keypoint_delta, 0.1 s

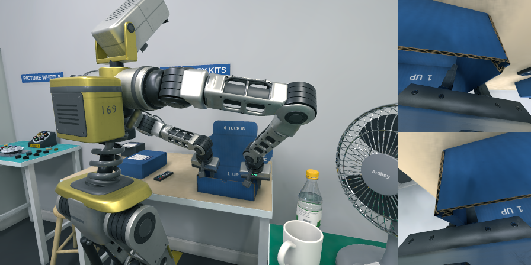R 235 389 855, 22 82 53, -94 2 35, 9. L 33 374 933, 10 81 57, -92 -14 36, 36. Base. Camera 415, 0 19 98, 100 1 0

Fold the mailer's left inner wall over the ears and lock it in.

R500506500501497503510498499 L500503500503496501479497511 B500500500
